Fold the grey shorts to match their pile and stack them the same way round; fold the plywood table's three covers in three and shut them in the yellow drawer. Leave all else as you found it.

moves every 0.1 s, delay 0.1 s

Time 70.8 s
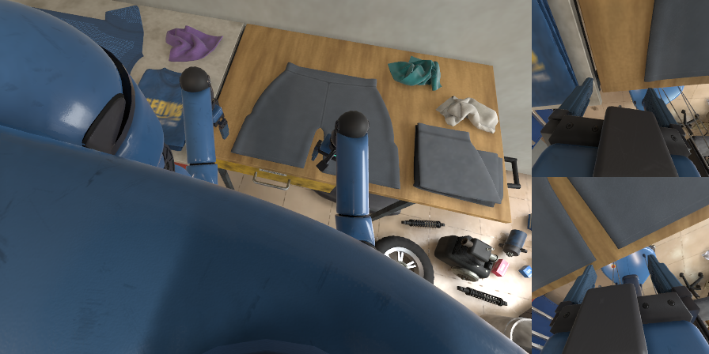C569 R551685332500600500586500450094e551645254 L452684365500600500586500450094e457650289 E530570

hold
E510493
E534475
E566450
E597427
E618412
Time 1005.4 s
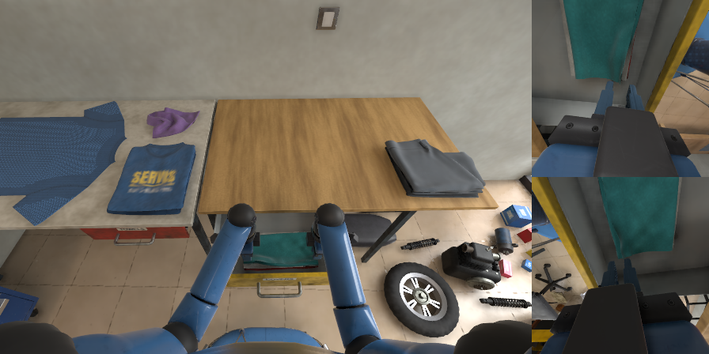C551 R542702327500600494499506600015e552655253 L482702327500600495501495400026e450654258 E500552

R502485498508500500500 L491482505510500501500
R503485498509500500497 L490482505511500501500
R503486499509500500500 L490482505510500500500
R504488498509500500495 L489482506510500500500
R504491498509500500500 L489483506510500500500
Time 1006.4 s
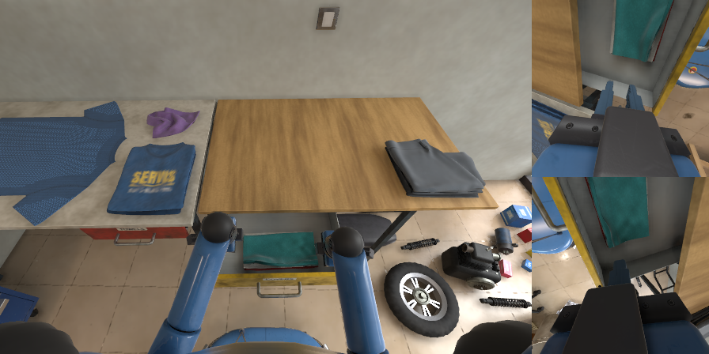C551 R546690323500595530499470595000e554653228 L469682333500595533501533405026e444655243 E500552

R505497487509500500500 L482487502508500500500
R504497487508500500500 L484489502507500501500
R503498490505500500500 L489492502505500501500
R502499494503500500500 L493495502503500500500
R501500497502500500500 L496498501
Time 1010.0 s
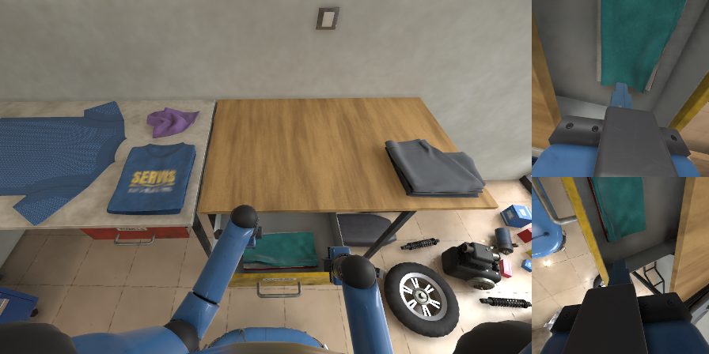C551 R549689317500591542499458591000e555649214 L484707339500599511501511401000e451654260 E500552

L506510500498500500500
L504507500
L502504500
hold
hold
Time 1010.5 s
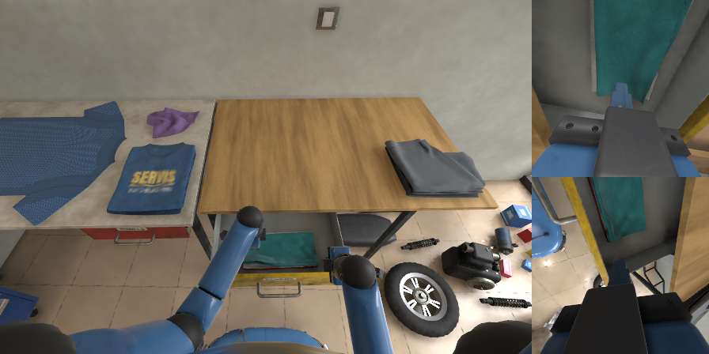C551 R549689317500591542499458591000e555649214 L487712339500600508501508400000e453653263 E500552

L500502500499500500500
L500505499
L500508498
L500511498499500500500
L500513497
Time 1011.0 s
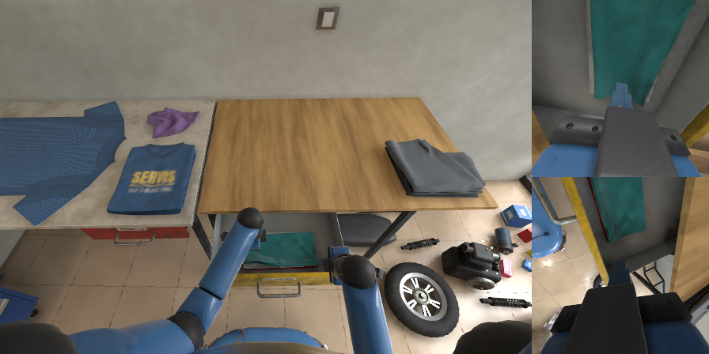C551 R549689317500591542499458591000e555649214 L487716339500600506501506400000e453653263 E500552

L500512497499500500500
L500510496498500500500
L500506497
L500503496498500499500
L500501494497500499500
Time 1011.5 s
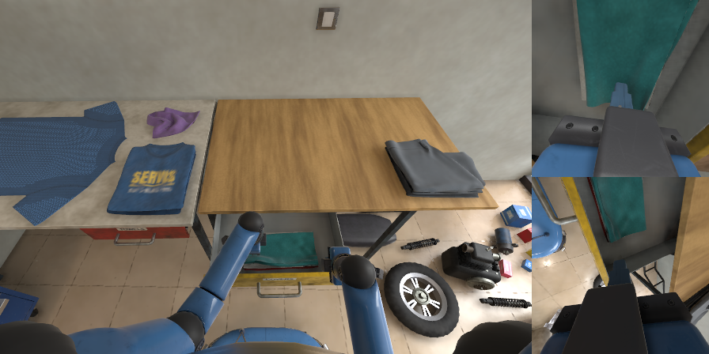C551 R549689317500591542499458591000e555649214 L487721337500600503501503400000e453653263 E500552

L499500493496500500500
L500500492495500500500
L501500492494500500500
L500500491494500500500
L500500491494500500500
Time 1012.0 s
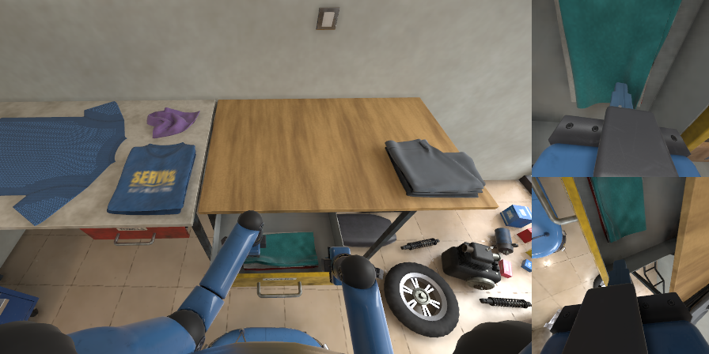C551 R549689317500591542499458591000e555649214 L487721332500600493501493400000e453653264 E500552

L500500491494500500500
L500500492495500500500
L500500491495500500500
L500499491495500500500
L500499491494500500500
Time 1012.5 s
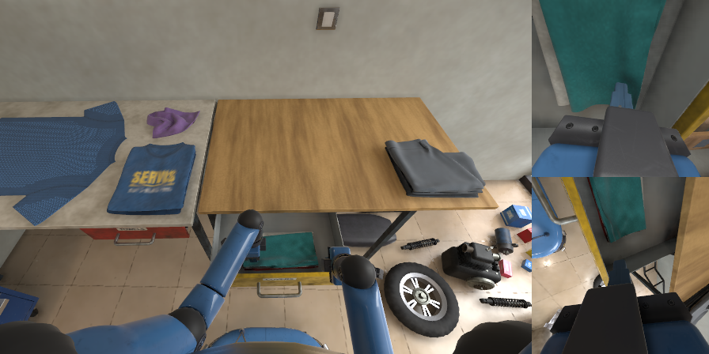C551 R549689317500591542499458591000e555649214 L487721327500599483501483401000e454653265 E500552

L500500491494500500500
L500500491495501500500
L500499492496500500500
L500499494497500500500
L500500495497500500500
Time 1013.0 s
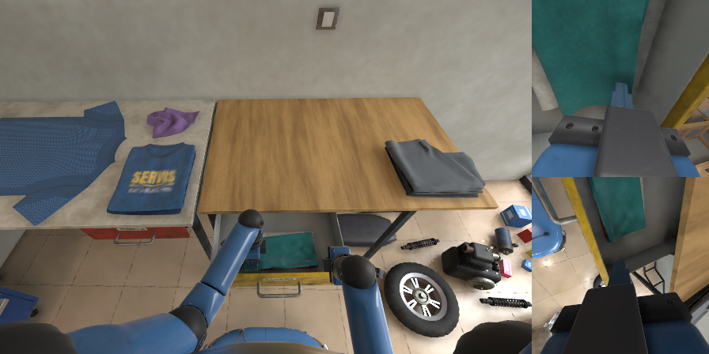C551 R549689317500591542499458591000e555649214 L487721323500597475501475403000e454652266 E500552

L500499497
L500497500500500500500
L500494501501500500500
L501489502503500500500
L501486504504500500500
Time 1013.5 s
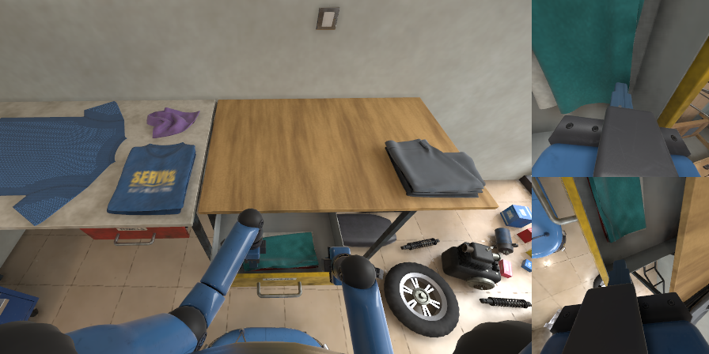C551 R549689317500591542499458591000e555649214 L487718323500597475501475403000e454653265 E500552

L500483504505500500500
L500481504505500500500
L499481503506500500500
L498482503506500500514
L497482503507500500507
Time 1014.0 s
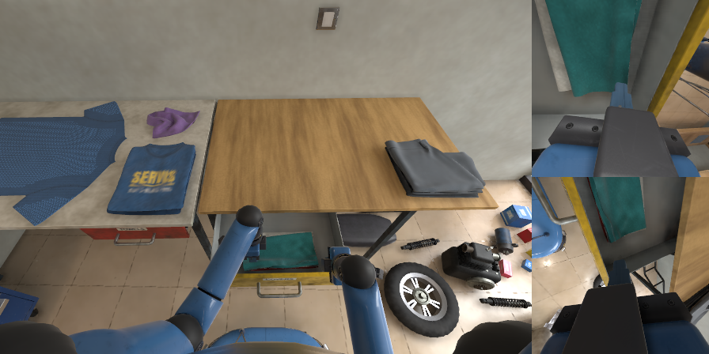C551 R549689317500591542499458591000e555649214 L487708325501599486501486401000e452654261 E500552

L495482503507500500509
L492482503508500501500
L489481504510500501506
L487480505511500500500
L485481506511500500509
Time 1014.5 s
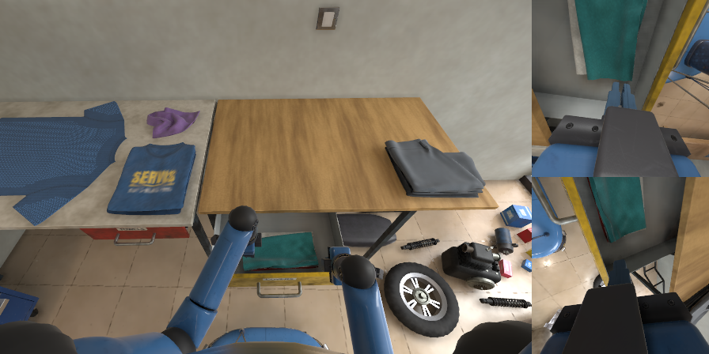C551 R549689317500591542499458591000e555649214 L482697327500600503501503400012e449655254 E500552

L485481507511500500500
L485481507511500500504
L485483506510500501500
L486485506509500500505
L485485506509500500500
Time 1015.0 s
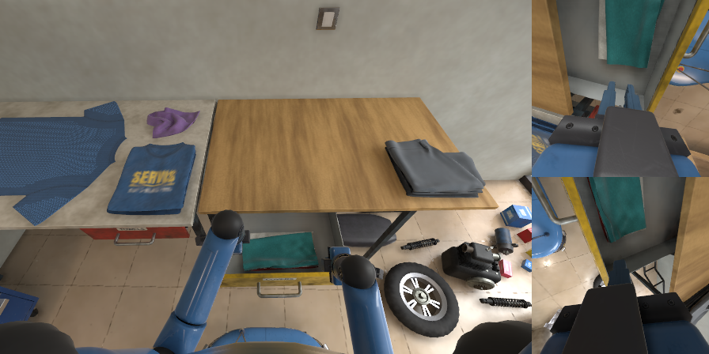C551 R549689317500591542499458591000e555649214 L474687331500597523501523403025e445655247 E500552

L484485505509500500505
L484486504509500500500
L483486505508500501505
L483487505508500501500
L484489503507500500505
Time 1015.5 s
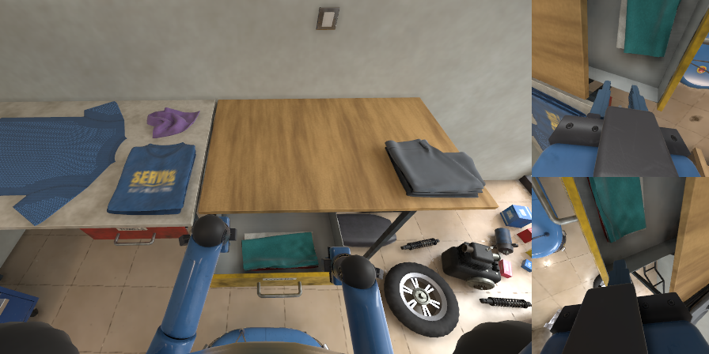C551 R549689317500591542499458591000e555649214 L465680333500593537500537407035e443655241 E500552

L489492502505500500500
L493495501503500500500
L496497501502500500500
hold
L500500500
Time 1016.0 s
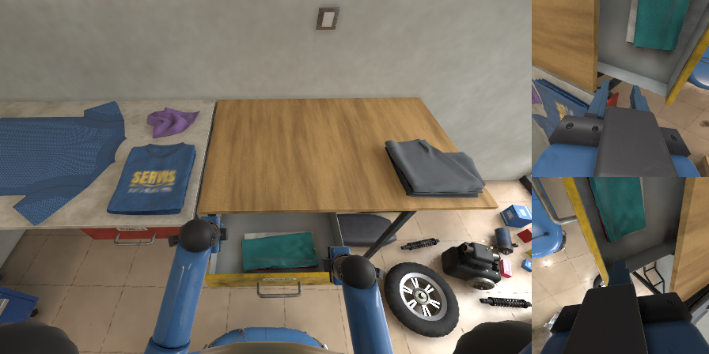C551 R549689317500591542499458591000e555649214 L461677334500590544500544410040e442655237 E500552

hold
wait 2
R501500495501500500500
R503501490502500500500
R504503484503500500500
R505504481505500500500
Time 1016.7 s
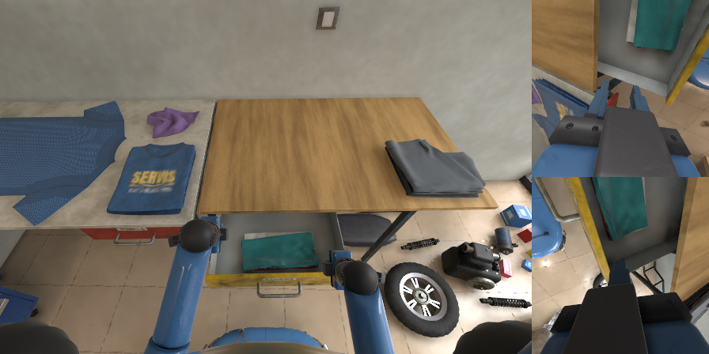C551 R549690314500590544499456590000e555648210 L461677334500590544500544410040e442655237 E500552

R504505481505500500500
R503507483504500500500
R502509487504500500500
R501512491504500500500
R500515493503500500500
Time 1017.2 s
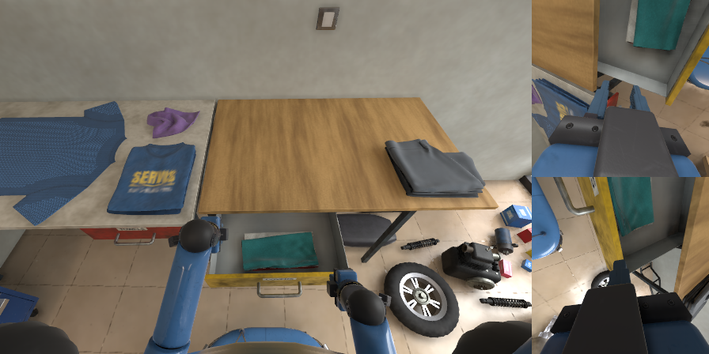C551 R551695305500585552499448585000e554639195 L461677334500590544500544410040e442655237 E500552

R500517493503500500500
R500517495503500500500
R500517496503500500500
R500516499503500500500
R500516501502500500500
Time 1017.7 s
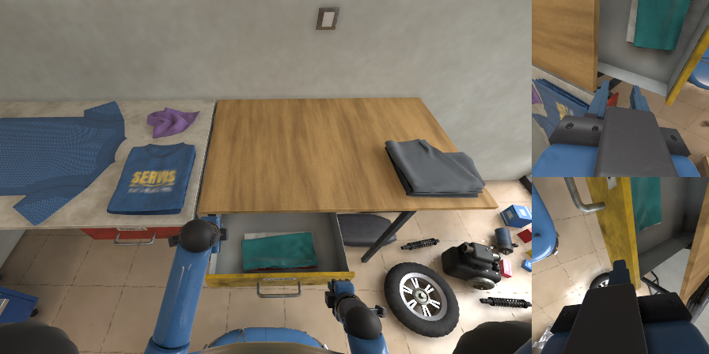C551 R551704303500583556499444583000e555637192 L461677334500590544500544410040e442655237 E500552

R500515502502500500500
R500514503502500500500
R500511503502500500500
R500508503502500500500
R500506504502500500500
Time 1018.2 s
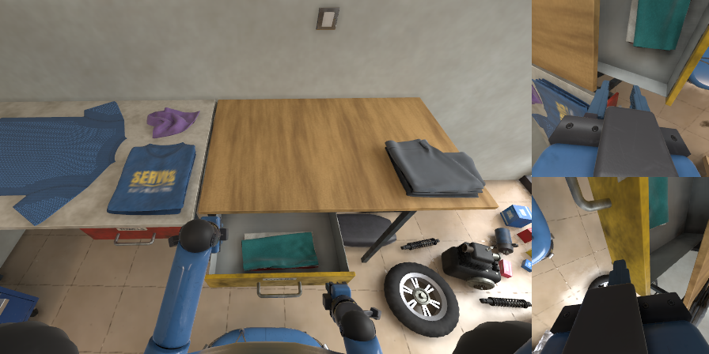C551 R551711304500580560499440580000e555638193 L461677334500590544500544410040e442655237 E500552

R500503506502500500500
R500502507
R500501508501500500500
R500500509502500500500
R500500511
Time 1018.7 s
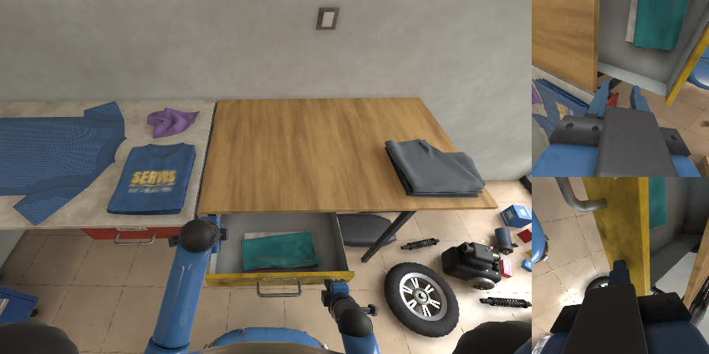C551 R551713308500579562499438578000e554640196 L461677334500590544500544410040e442655237 E500552

R500500513502500500500
R500500515502500500500
R500500517502500500500
R500500519503501500500
R500500520503501500500
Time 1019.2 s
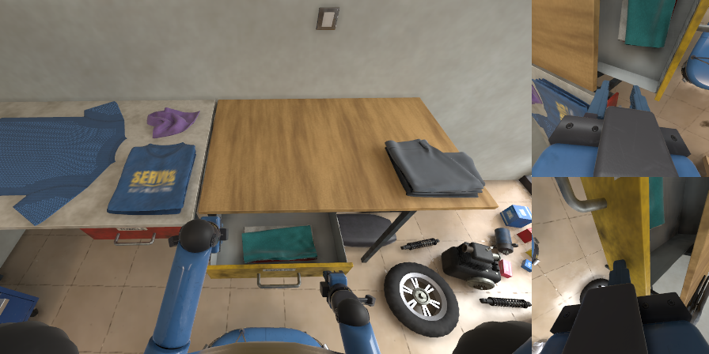C551 R551713316500576565499435576000e554644202 L461677334500590544500544410040e442655237 E500552

R501500521503500500500
R501500523503500500500
R500500523503500500500
R500500523503500500500
R500500522503500500500
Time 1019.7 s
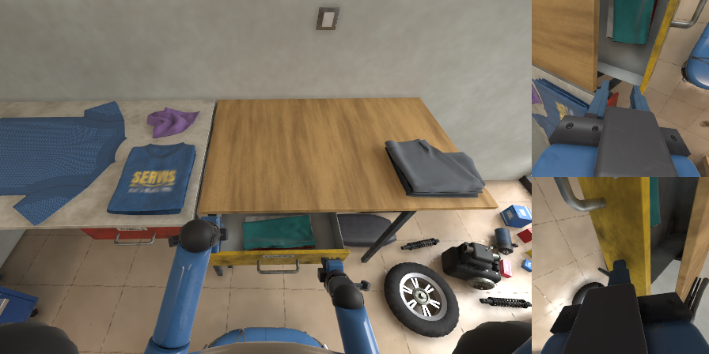C551 R551713327500572569499431572000e554647209 L461677334500590544500544410040e442655237 E500552

R501500521503500500500
R501500521503500500500
R501500521503500500500
R501499520503501500500
R501499520503501500500
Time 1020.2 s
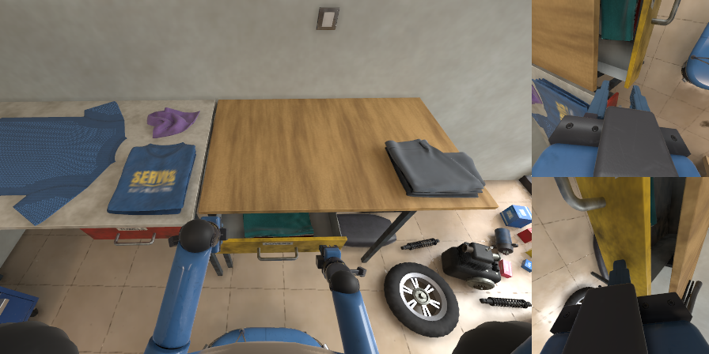C551 R551713340499568573499427568000e553651220 L461677334500590544500544410040e442655237 E500552

R500499522503500500500
R500499522503500500500
R501499521503500500500
R501499520503500500500
R501499519503501500500
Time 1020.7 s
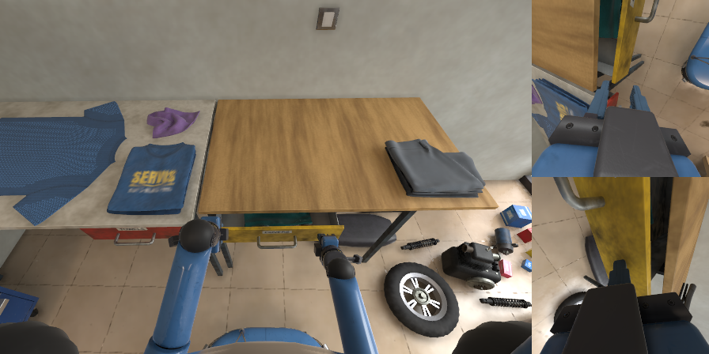C551 R551713351499564577499423564000e553654229 L461677334500590544500544410040e442655237 E500552

R500500518503501500500
R500500516502500500500
R500500514501500500500
R501500512501500500500
R501500510
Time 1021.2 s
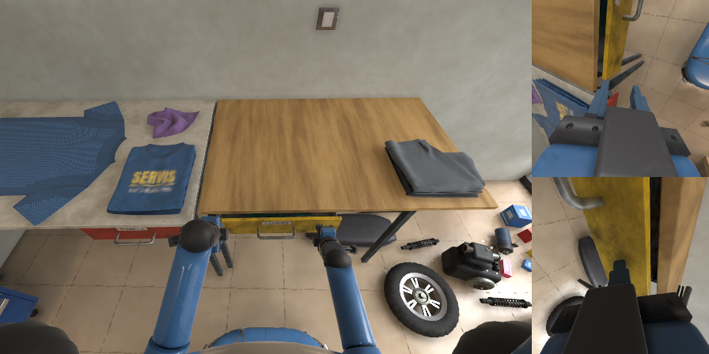C551 R551713359499562579499421562000e553655236 L461677334500590544500544410040e442655237 E500552

R501500508
R501500508
R501500508
R501500507
R501500506
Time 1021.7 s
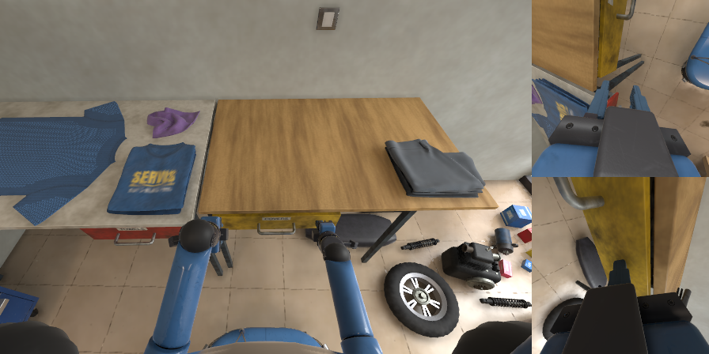C551 R551713364499562579499421562000e553655241 L461677334500590544500544410040e442655237 E500552

R501500504
R501500502
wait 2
R501500501
R501500502
R501500503
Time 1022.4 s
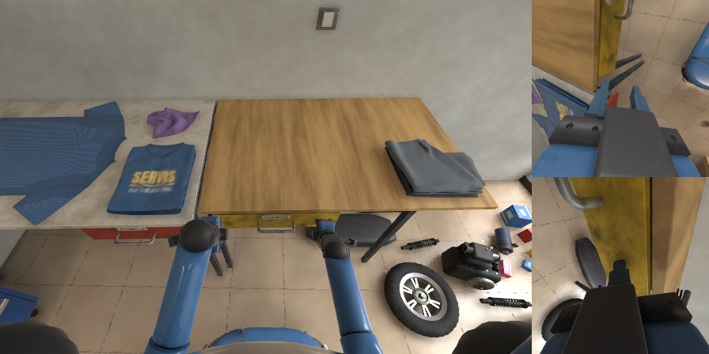C551 R551713365499562579499421562000e553655242 L461677334500590544500544410040e442655237 E500552

R501500504
R501500505
R501500506
R501500505
R501500504
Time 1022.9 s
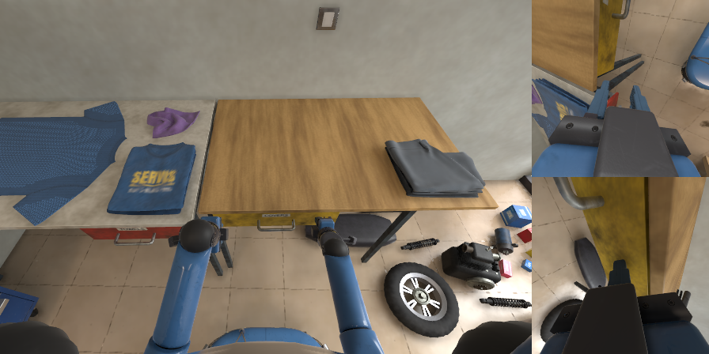C551 R551713367499562579499421562000e553655244 L461677334500590544500544410040e442655237 E500552

R501500504
R501500505
hold
hold
R501499502 L500500501500500500504
R501499499 L500500501500500500508
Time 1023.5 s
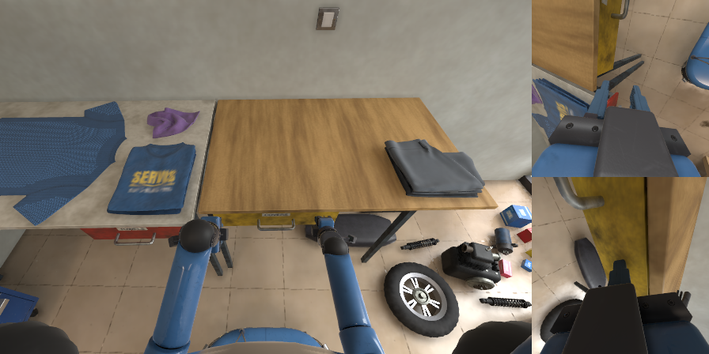C551 R551713368499562578499422562000e553655245 L461677334500590544500544410040e442655237 E500552

R501498495500501500500 L499500500
R501497489 L498500499500500500512
R500498484499500500500 L497500498
R500497483498500500500 L496500498500500500504
R500497483 L496500499
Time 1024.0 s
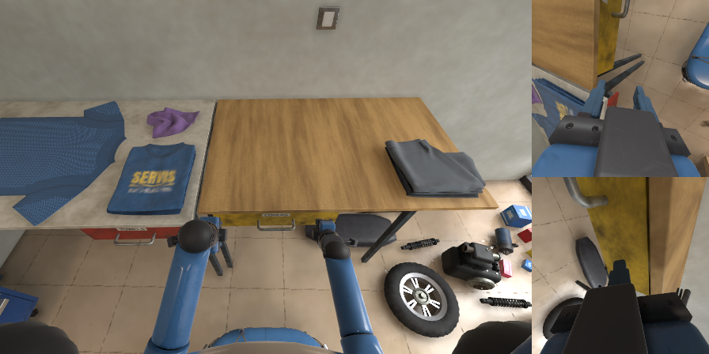C551 R551712363499562578499422562000e553655240 L460677334500590544500544410052e442655236 E500552

R500496485498500500514 L496500499500500500503
R501494486497500500510 L495500498501500500500
R502493485497500500520 L495500498501500500504
R502490485497500500500 L495499498
R502487485495500500530 L495499498500500500504
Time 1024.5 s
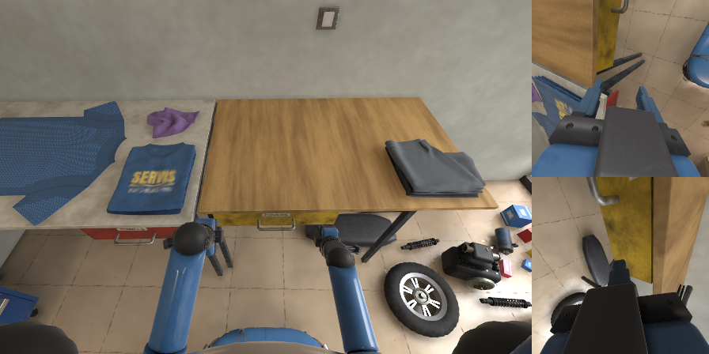C551 R551709354500566575500425566000e553654232 L457677333500589545500545411063e442654234 E500552

R502485485494500500500 L494500498
R502484485494500500512 L494500499501500500504
R502483485494500500500 L494500499
R503482485493500500510 L494500498501499501504
R503483487494500500500 L494500498
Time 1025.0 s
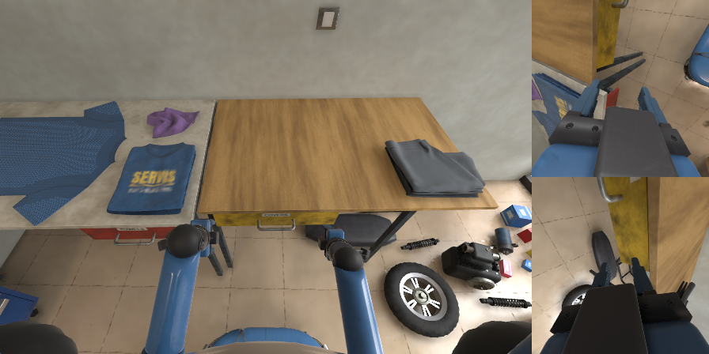C551 R552700346500574568500432574040e552653226 L454677332500589546500546411071e442654232 E500552

R503483488494500500509 L494500498500500500504
R503484488494500500500 L495499498
R503483489495500500509 L495499499500500500504
R502481489494500500500 L495500499
R502480488494500500509 L496500498501500500503
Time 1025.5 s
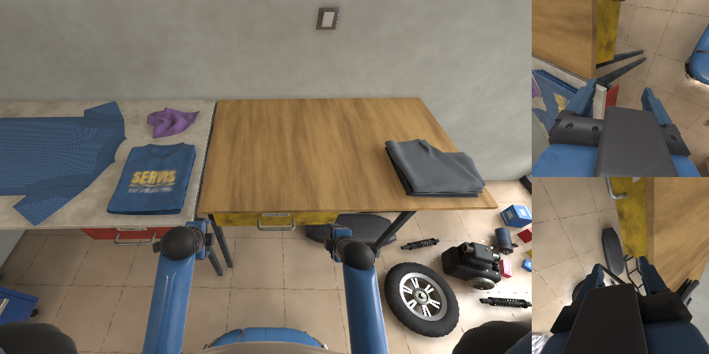C551 R554691339500581559500441581068e552653225 L451677331500589546501546411083e443654230 E500552

R503480489494500500500 L496500498
R503481490494500500508 L496500499500500500504
R503483492495500500500 L497500499500500500500
R502486493496500500509 L498500500500500500504
R501489495497500500500 L498499500
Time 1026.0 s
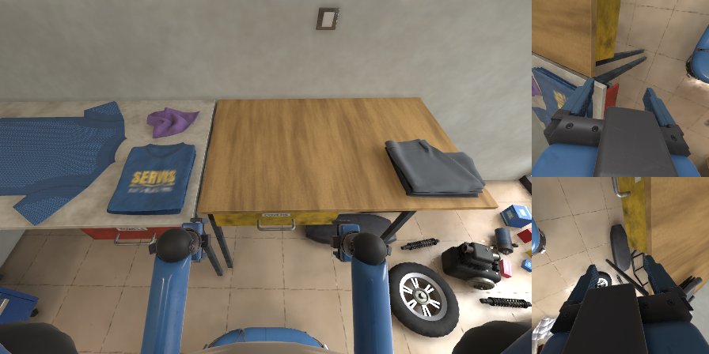C551 R556679332500587549500451587092e551653228 L449677330500588547501547412094e443654229 E500552

R501493497498500500500
R501496499
hold
hold
hold
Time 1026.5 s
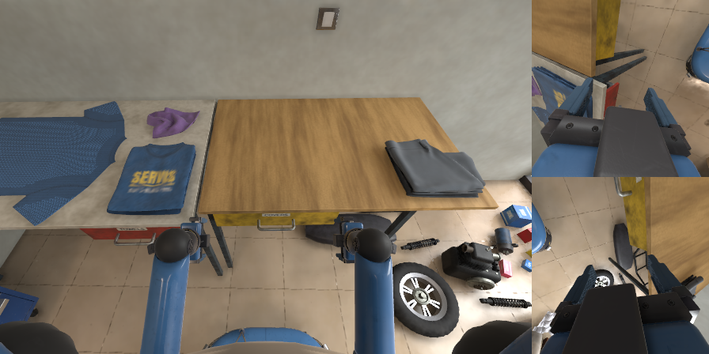C551 R556677331500588547500453588094e551654229 L448677330500588547501547412094e443654229 E500552

hold
hold
hold
hold
hold
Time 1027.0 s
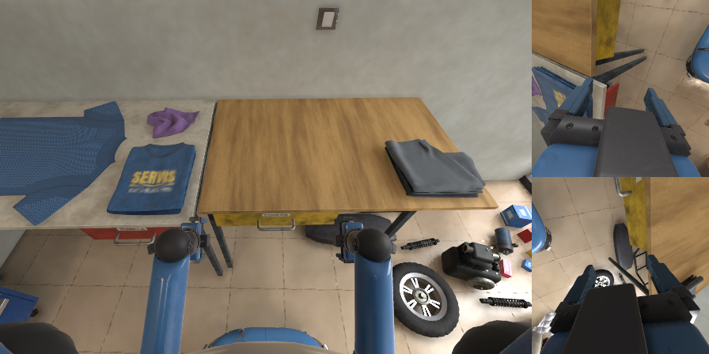C551 R556677331500588547500453588094e551654229 L448677330500588547501547412094e443654229 E500552

hold
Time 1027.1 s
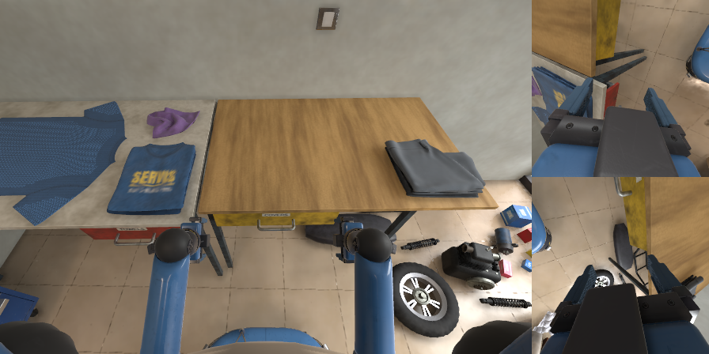C551 R556677331500588547500453588094e551654229 L448677330500588547501547412094e443654229 E500552

hold
hold
hold
hold
hold
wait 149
done
